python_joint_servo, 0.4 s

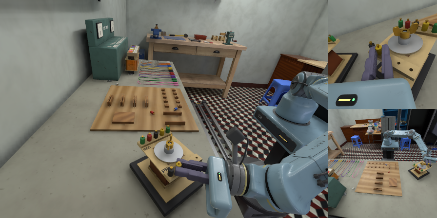R joints -64 78 -52 57 -76 46 -65, 730 423 110, 97 -26 1, -26 -97 1, 10. Torso joints 445. Base. Camera 808 643 377, -11 -85 -51, -99 7 9
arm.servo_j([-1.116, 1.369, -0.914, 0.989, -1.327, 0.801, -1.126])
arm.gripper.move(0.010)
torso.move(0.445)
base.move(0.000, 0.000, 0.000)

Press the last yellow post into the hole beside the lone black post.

arm.servo_j([-1.118, 1.364, -0.913, 0.997, -1.328, 0.797, -1.131])
arm.gripper.move(0.000)
torso.move(0.444)
